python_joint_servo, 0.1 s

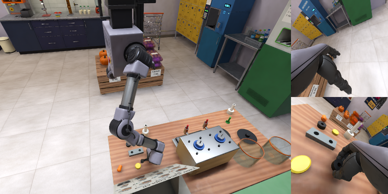R joints -40 36 86 87 -52 -114, 64 -388 17, 0 0 -100, 22 97 0, 36, tips 15 20 124, 23 70 125, 5 70 126, -11 40 66, -27 37 60. L joints -21 7 133 -14 -81 33, 340 340 292, 0 0 -100, -87 -50 0, 96, tips 15 12 123, 26 -105 124, 5 -106 125, -16 -106 122, -40 -102 103. Torso joints 607. Base. Camera -174 -871 1038, 28 72 -64, 94 -34 3
right.servo_j([-0.699, 0.623, 1.497, 1.524, -0.900, -1.992])
right.gripper.move(0.036)
right.move_thumb(0.015, 0.020, 0.124)
right.move_index(0.023, 0.070, 0.125)
right.move_middle(0.005, 0.070, 0.126)
right.move_ring(-0.011, 0.040, 0.066)
right.move_little(-0.027, 0.037, 0.060)
left.servo_j([-0.362, 0.119, 2.319, -0.238, -1.407, 0.569])
left.gripper.move(0.096)
left.move_thumb(0.015, 0.012, 0.123)
left.move_index(0.026, -0.105, 0.124)
left.move_middle(0.005, -0.106, 0.125)
left.move_ring(-0.016, -0.106, 0.122)
left.move_little(-0.040, -0.102, 0.103)
torso.move(0.607)
base.move(0.000, 0.000, 0.000)

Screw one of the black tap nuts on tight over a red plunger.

right.gripper.move(0.033)
right.move_thumb(0.015, 0.024, 0.124)
right.move_index(0.023, 0.067, 0.125)
right.move_middle(0.005, 0.069, 0.125)
right.move_little(-0.027, 0.038, 0.059)
